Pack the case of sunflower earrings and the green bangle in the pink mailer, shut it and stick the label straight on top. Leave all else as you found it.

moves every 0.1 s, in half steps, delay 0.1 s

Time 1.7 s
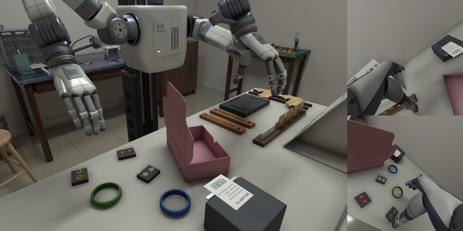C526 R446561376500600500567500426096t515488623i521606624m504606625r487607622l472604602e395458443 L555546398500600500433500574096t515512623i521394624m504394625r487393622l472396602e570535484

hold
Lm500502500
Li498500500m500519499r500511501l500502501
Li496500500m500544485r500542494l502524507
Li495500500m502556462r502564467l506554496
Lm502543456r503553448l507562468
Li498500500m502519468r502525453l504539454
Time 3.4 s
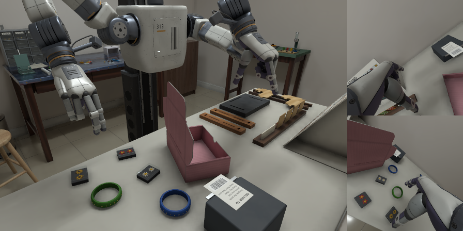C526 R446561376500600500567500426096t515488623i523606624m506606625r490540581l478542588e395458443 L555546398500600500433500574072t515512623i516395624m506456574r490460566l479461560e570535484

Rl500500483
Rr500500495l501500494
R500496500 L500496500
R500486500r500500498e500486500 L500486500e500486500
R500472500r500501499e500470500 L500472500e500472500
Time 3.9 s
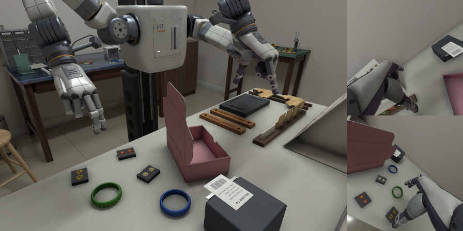C526 R446561376500600500567500426096t515488623i524605624m506606625r490540567l479539560e395458444 L555546398500600500433500574072t515512623i516395624m506456574r490460566l479461560e570535484

R500458500e500458500 L500458500e500458500
R500448500e500454504 L500448500e499452498
R500448500e499454505 L500448500e499452498
R500452500e499456503 L500450500e500454500
R500456500e500456500 L500454500e500454500
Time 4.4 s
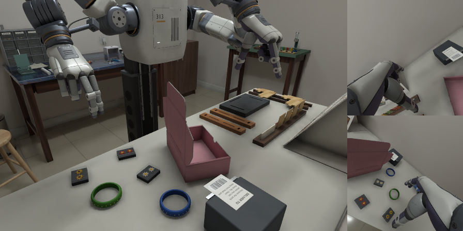C526 R446549376500600500567500426096t515488623i524605624m506606625r490540566l479539560e395448445 L555534398500600500433500574072t515512623i516395624m506456574r490460566l479461560e570525484

R500458500e500456500 L500458500e500456500
R500456500e500456500 L500458500e500458500
R500458500e500458500 L500458500e500458500
R500458500e500458500 L500458500e500458500
R500462500e501458497 L500462500e501460502
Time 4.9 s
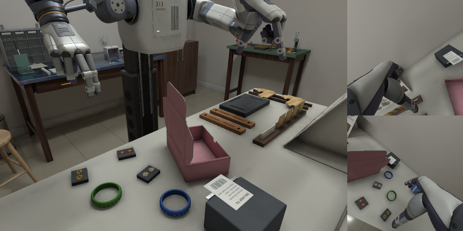C526 R446537376500600500567500426096t515488623i524605624m506606625r490540566l479539560e395437445 L555523398500600500433500574072t515512623i516395624m506456574r490460566l479461560e570514483

R500460500e499458498 L500460500e501458502
R500458500e500458500 L500458500e500458500
R500458500e500458500 L500458500e500458500
R500466500e500460493 L500466500e501464502
R500482500e499472491 L500482500e502476503
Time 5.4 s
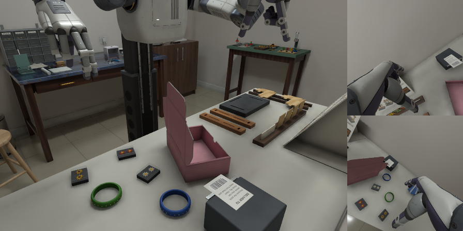C526 R446527376500600500567500426096t515488623i524605624m506606625r490540566l479539560e395426445 L555512398500600500433500574072t515512623i516395624m506456574r490460566l479461560e570503484

hold
hold
hold
hold
hold
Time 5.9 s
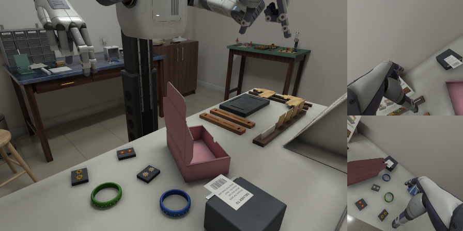C526 R446526376500600500567500426096t515488623i524605624m506606625r490540566l479539560e395423443 L555511398500600500433500574072t515512623i516395624m506456574r490460566l479461560e570500484

R521522504503498494500t500505501i500493501m500494500 L499506510498512497500t500495501i499505501e519504512
R542550505505494485500t500512501i500485501m500488500 L499518519498528492500t500488501i499511501e540510530
R566578510509490476500t500512501i500486501m500488500 L503530529497542488500t500488501i500512501e553520543
R580592511511490471500t500512500i500495500m500488500 L502536531496548486500t500487500i500513500e553530550
R589604518512494465500t500505500i500497500m500495500 L500540535495552484500t500488500i500513500
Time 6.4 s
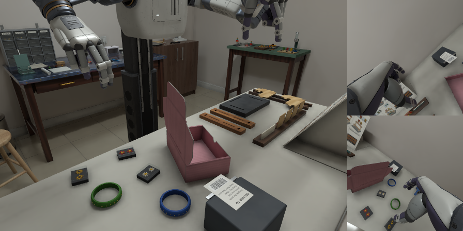C526 R456537378512599505570495429078t515499624i524591626m506595625r490541566l479539560e391432435 L556515402506600498450505587054t515501624i515406625m506456574r490460566l479461560e577502489

R595610524513500462500t500501500i500501500m501500500 L497540539495556484500t500487500i500513500
R596612525509508460500t500506501i500496500m500498500r500500499l500500499 L499540542495558484500t500486500i500513500
R590616524505518458500t500502500i500498500r500499500 L501540541495556484500t500488500i500512500
R570626513499536463500t500506500r500500499 L503540540495556484500t500490500i500512500e535536563
R543638503498552476500t500511499i500496500m500494499r500500497l500500498 L500540539495556484500t500492500i500510500
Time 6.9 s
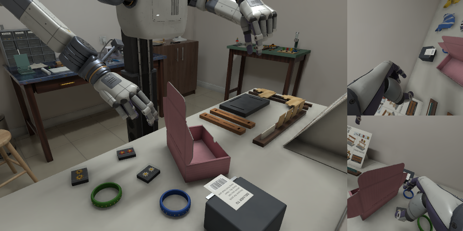C526 R481565384545589511561478424068t515506625i524589626m506589625r490540566l479539559e383473419 L556525411518598487499513599025t515482624i515426625m506456574r490460566l479461560e589511505

R504644502499556498500t500498500i500500499m501500500r500501500l500500501 L501540541494558482500t500491500i500505500
R476626510501548513500i500501500m500501500r500500501l500500501 L504540542494558482500t500497500i500504500
R452556500501532518500t500493500 L505540541495556484500t500497500
R435488484500516516500 L503542540495556484500t500498499i500504499r500500499l500500499
R416466468498504520500 L501540541495556484500t500491498i501509498m500500498r500499498l500500498
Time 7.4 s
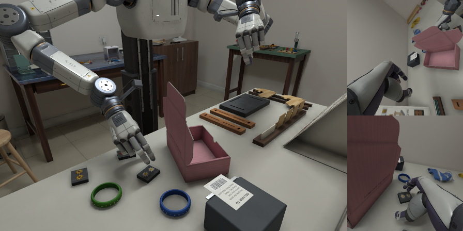C526 R478591383544589492528478407068t515505625i524589626m506589625r490540566l478539560e382511427 L557535421522593472549514586013t515474624i515434625m506457574r490460566l479461560e597517521

R400488463497498527500 L503542540496558481500t500498500i500502500m501500500r500500499l500500499
R392504461500498532500 L504542539496558481500t500495499i500505499m500500499r500500499l500500499
R393506463501496534500 L503540537495556484500t500503501i499495501m500500501r500500501l500500501
R396502468504496535500e514420485 L504538535496552486500
R402500474508496534500e515428486 L505534532496546486500
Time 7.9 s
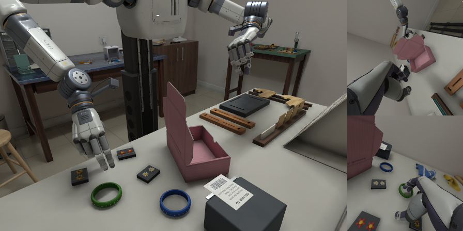C526 R451589374520598492534486407069t515505624i524589626m506589625r490540566l478539560e382485420 L557546431519589458586506551007t515469624i515438625m506457574r490460565l478461559e602517534

R420496482511496531500e518442487 L503526526497538488500
R441498490511496526500e516458491 L500520521498528492500
R469496495e512474493 L501510509500516496500
R490498499503500505500e507490496
hold
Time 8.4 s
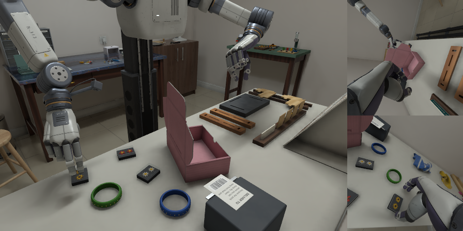C526 R435588371500600500539499408069t515505624i524589626m506589625r490540566l478539560e385472418 L557551436514587452596500528010t515471624i515435625m506456574r490460566l478461560e603517538

L500500500500500500500
hold
hold
R502520499
R501540497500498500500
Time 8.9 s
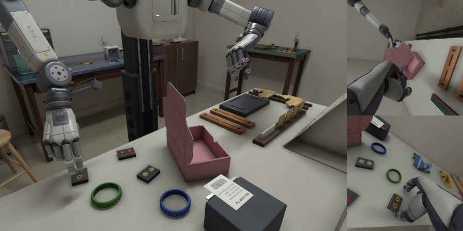C526 R435588371500600500538500408069t515505624i524589626m506589625r490540566l478539560e386472417 L557551436514587452596500528010t515471624i515435625m506456574r490460566l478461560e603517538

R498548497
R498540497t500507500i500495500m500494500
R500534500t500513500i500489500m500488500
R502526499i500489500m500488500
R502516499t500511500i500489500m500488500
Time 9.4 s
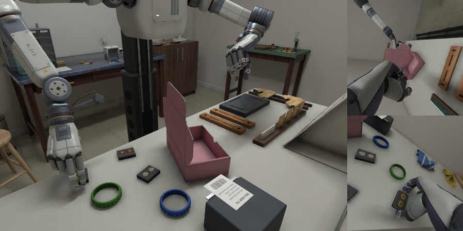C526 R435599371500600500539500408053t515513624i524582626m506581625r490540566l478539560e382485420 L557551435514587452596500528010t515471624i515435625m506456574r490460566l478461560e603517538

R500506500t500501500i500501500m500500499
Rt500507499i500500499m500499499r500500498l501500498
Rt501513498i499498499m500497498r500500497
Ri499495499m500495499l501500497
Rt501513499i499493500m500492499r500500497l501500497
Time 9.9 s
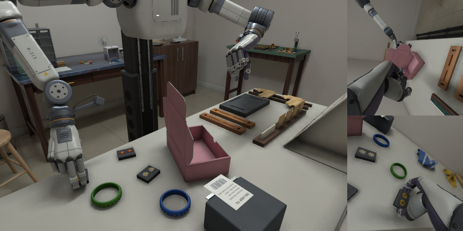C526 R435600371500600500539500408050t515515624i523580625m506580625r490540564l479539558e381488421 L557551436514587452596500528010t515471624i515435625m506456574r490460566l478461560e603517538

Ri500492500r500500497
Rl501500498
Rr500500497l500500498
hold
Ri499494499r500501497l500500498
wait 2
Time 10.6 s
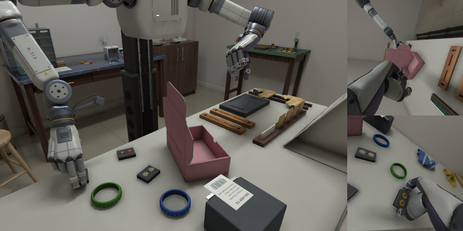C526 R435600371500600500539500408049t515515625i524579625m506579625r490540558l479539553e381488421 L557551436514587452596500528010t515471624i515435625m506456574r490460566l478461560e603517538

Rr499501498l500501499
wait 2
R502472499t500513498r500501499l500501499e502470496 Le500500500
R508442502e504442495 Le499500498
R528414504499502498500
R549412516499504498500
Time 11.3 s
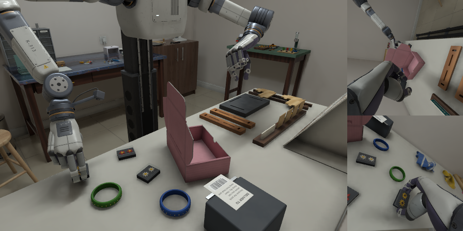C526 R436593370500600500539500408049t515515625i523579625m506579625r490542556l478541551e382483420 L557551435514587452596500528010t515471624i515435625m506456574r490460566l478461560e603517538

R570418524501504497500
R577416525501506497500
R581418524
R581418524501504497500
R581418524501506497500
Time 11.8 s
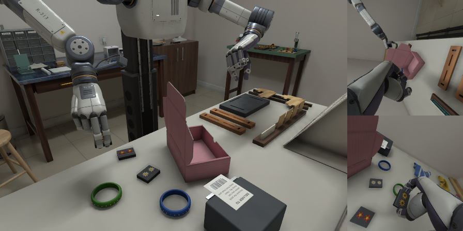C526 R455571376502600500535499406049t515515624i523579625m506579625r490542556l478541551e383472420 L557551435514587452596500528010t515471624i515435625m506456574r490460566l478461560e603517538

R581418524501506497500
R581418524501504497500
R581418524499504498500
R581418524499504498500e530652485
R582424526500504496500e562652475
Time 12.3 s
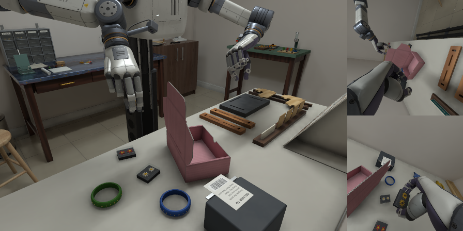C526 R476550383504600499531498405049t515515624i523579625m506579625r490542556l478541551e383486419 L557551436514587452596500528010t515471624i515435625m506456574r490460566l478461560e603517538

R592434527e601638462
R600448532498502497500e624616458
R608462534497500495500e636588460
R609476536496498493500e635566470
R603506537e617554483
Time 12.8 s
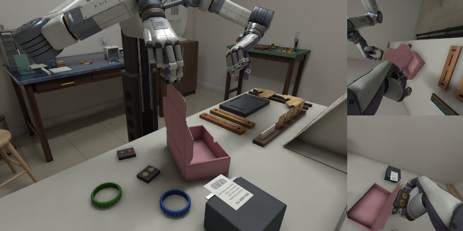C526 R500536391509600498529495405049t515515624i523579625m506579625r490542556l478541551e408518411 L557551435514587452596500528010t515471624i515435625m506456574r490460566l478461560e602517538

R590538535
R564576530
R538602522502500503500
R519616517503500505500
R514618515504500507500t502514498i500494500r500501500l500501500
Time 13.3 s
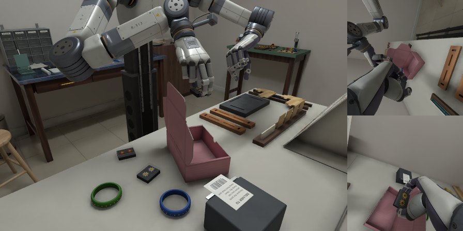C526 R518551398508600498530495405049t515515624i523579625m506579625r490542556l478541551e428531411 L557551436514587452596500528010t515471624i515435625m506456574r490460566l478461560e603517538

R508618514502502508500e499534526
R507610512501502509500e502536531
R503594510502502508500e504534530
R502570508501502506500
R499540503
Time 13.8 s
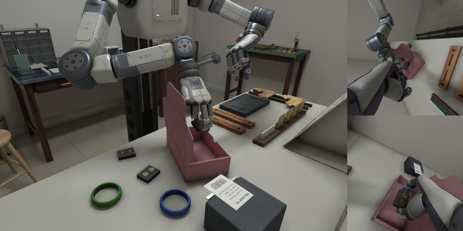C526 R520578401501600500529500404049t516515624i524580626m506579625r490543556l478542551e429541419 L557551435514587452596500528010t515471624i515435625m506456574r490460566l478461560e603517538

hold
R500500500
hold
Rt500513498
R498510501
R498532501
R498550501
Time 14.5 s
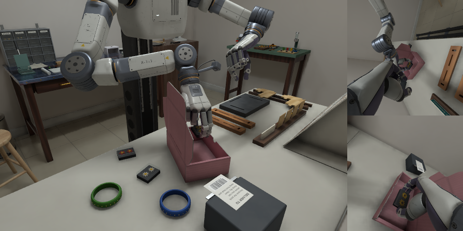C526 R520583402500600500528500404049t516515624i524580626m506579625r490543556l478542551e429543421 L557551436514587452596500528010t515471624i515435625m506456574r490460566l478461560e603517538

R500554500
R500552500
R501546502
R500538500
R498530501
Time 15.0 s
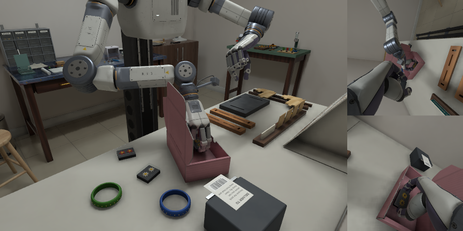C526 R520596402500600500529500404049t516515624i524580626m506579625r490543556l478542551e428546425 L557551435514587452596500528010t515471624i515435625m506456574r490460566l478461560e602517538

R498522501t500507499i500497499m500496499
Rt501500500i500499500m500499500
R502500499t500498500i500502500m500502500
Rt500496500i500505500m500505500
Rt500494500i500507500m500507500r500499502l500499501
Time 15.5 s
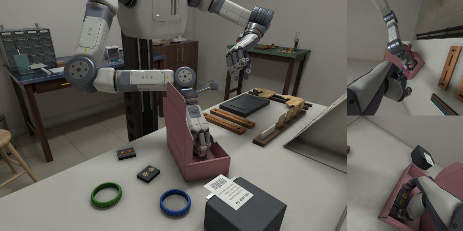C526 R519600402500600500528500404053t516513624i524581626m506580625r490543556l478542551e428547426 L557551436514587452596500528010t515471624i515435625m506456574r490460566l478461560e602517538

Rt499494500i500505500m500505500r500498504l501498505
Rt499497500i500502500r500499503l500499503
R500494500r500499506l501499505
R500472500l501499504e499490487
R500448500r500499505e501484481
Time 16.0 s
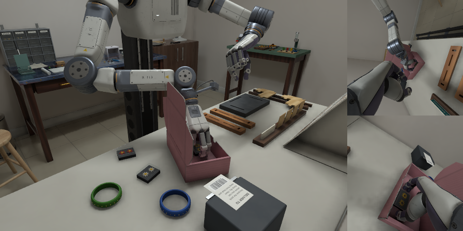C526 R519599402500600500529500404064t515507624i524586626m506586625r490541562l478540556e428547426 L557551436514587452596500528010t515471624i515435625m506456574r490460566l478461560e602517538

R500432500l500499502e501482481
R500428500t500506500i500495500m500494500r500500502e503482482
R498428501t500512500i500488500m500488500l500500501
R498424501501502497500t500512500m500488500r500500501
R497410499501504495500t500511500i500488500m500488500
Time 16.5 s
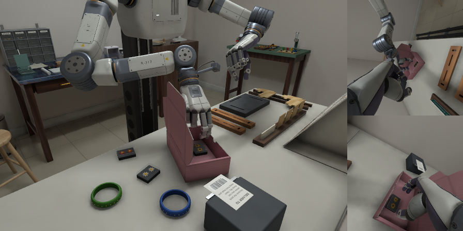C526 R519581402500600500528499404048t515515624i524578626m506578625r490540566l478539559e429543421 L557551436514587452596500528010t515471624i515435625m506456574r490460566l478461560e602517538

R496396500499506491500t500510500i500494500m500493500
R494388501498508489500i500494500m500495500e511476475
R488388500498510489500t500503500i500495500m500496500
R475390485501510490500i500498500m500499500
R460398470503510489500t500505499i499496499m500496499r500500499l500500499 L500500500
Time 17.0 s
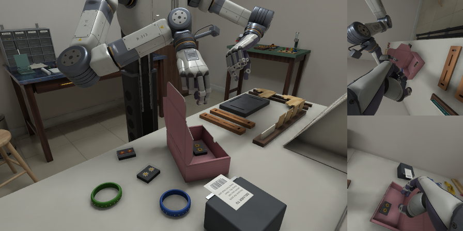C526 R518554402509600499522497402027t515526624i524567626m506568625r490540566l478539560e431538416 L557551436514587452596500528010t515471624i515435625m506456574r490460566l478461560e602517538

R442412455503512489500t500502500i500498500m500499500r499500500l501500500
R429432446504516491500t501506499i500496499m500497499r500500498l501500499
R415468441504518491500t500499500i500501500m500501500r500500501l500500501e411462503
R406500439502518492500e387460517
R407534443499518494500m500501501r500500501e380462533
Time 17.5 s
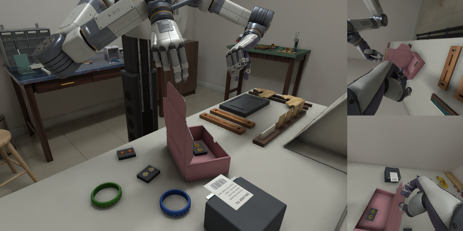C526 R501537389518598500509498400021t515529624i524565625m506566625r490540566l479539559e418529413 L557551436514587452596500528010t515471624i515435625m506456574r490460566l478461560e602517538

R413554446498518497500
R422574450499520498500
R433584456501520497500
R439592459502518499500
R442594460500518500500
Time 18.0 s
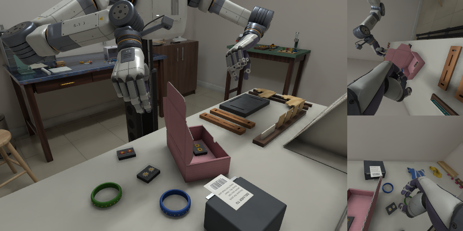C526 R481554377521598497492498400024t515528624i523566625m506566626r490540566l478539560e393521422 L557551436514587452596500528010t515471624i515435625m506456574r490460566l478461560e603517538

R442596460500520500500
R443596462502520499500
R446596462503520501500e492520523
R448590463501518502500
R457574470500514500500
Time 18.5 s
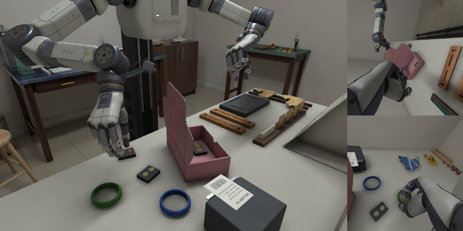C526 R466578366520598495475500403024t515528624i523566625m506566626r490540566l478539560e387524430 L557551436514587452596500528010t515471624i515435625m506456574r490460566l478461560e603517538

R467556480500510500500
R481530488
R494510497500504500500
R500500500
hold
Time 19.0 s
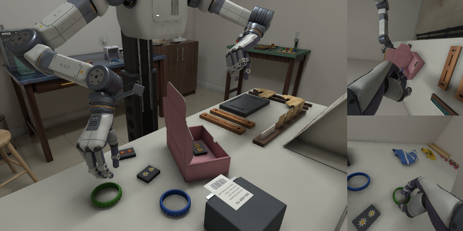C526 R460588362520598494469500405024t515528624i523566625m506566626r490540566l478539560e388528433 L557551436514587452596500528010t515471624i515435625m506456574r490460566l478461560e603517538

hold
R500520500
R499540503
R499546503
R499542503t500504500i500496500m500495499
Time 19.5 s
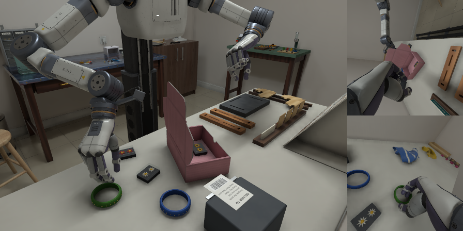C526 R460593363520598494469500405024t515528624i523566625m506566626r490540566l478539560e389530434 L557551436514587452596500528010t515471624i515435625m506456574r490460566l478461560e603517538

R498534501m500495499
R500530500t500504500i500496500m500495500
R499516498t500503500i500496500m500496500
Rt500503500i500496500m500496500
R501502502t500503500i500496500m500496500
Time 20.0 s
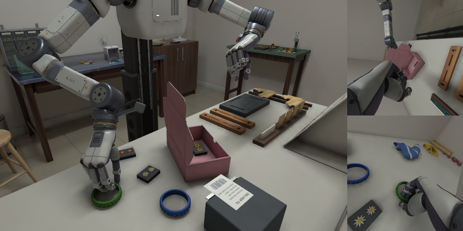C526 R460600363520598494469500405013t515532624i523561625m506560625r490540566l478539560e391534436 L557551436514587452596500528010t515471624i515435625m506456574r490460566l478461560e603517538

Rt500503500i500496500m500496500
Rt500503500i500496500m500496500
Rt500503500i500495500m500496500
Rt500499500i500495500m500496500
Rt500501500i500499500m500501500
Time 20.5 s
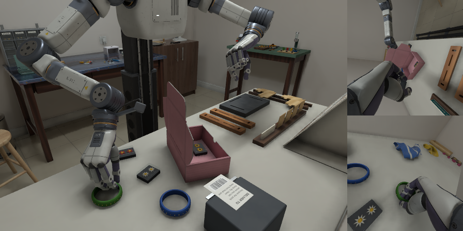C526 R460600363520598494469500405005t515535624i524555626m506555625r490540566l478539560e391534436 L557551436514587452596500528010t515471624i515435625m506456574r490460566l478461560e603517538

Rt500506498i499499499m500499499r500500499l501500499
R502488499t501512496i499498498m499498498r500500497l501500497e496488493
R503458498t501514495i499496498m499495498
R522434487500502500500t501512496i499495498r500500497
R549432474500506500500t501510497i499494498r500500497l501500497
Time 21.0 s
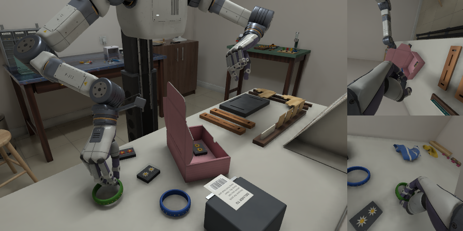C526 R461595362520598494469500405003t515538623i523555625m506555625r490540564l479539557e390532435 L557551435514587452596500528010t515471624i515435625m506456574r490460566l478461560e603517538

R577438462500508500500m500494497
R591444454500510500500r500500497
R596444451500512500500r500500497l500500498
R596446451498512501500
R596446454498512501500i499495498r500501497l500501498e615506451
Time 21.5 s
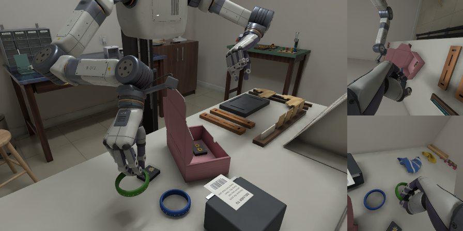C526 R481579352520598492461501408002t515537624i523555625m506555625r490540560l479539554e408538425 L557551435514587452596500528010t515471624i515435625m506456574r490460566l478461560e602517538

R597444455500512500500
R600444465500510500500
R605450485r499501499l500501499
R607458512498500501500
R604464539500494500500
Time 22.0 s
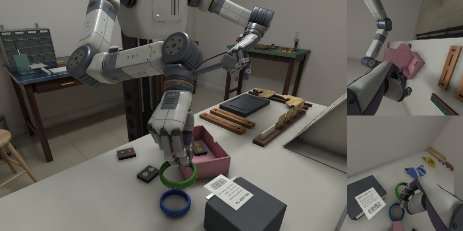C526 R507566344518598491454500411002t515537624i523555625m506555625r490541557l479541552e438537415 L557551435514587452596500528010t515471624i515435625m506456574r490460566l478461560e602517538

R598472556499490498500r500501499l500501499e567498500
R596476565499490498500e561500506
R580488578498492497500e544512516
R551508595495496491500e514532531
R513530606493502488500e479550543
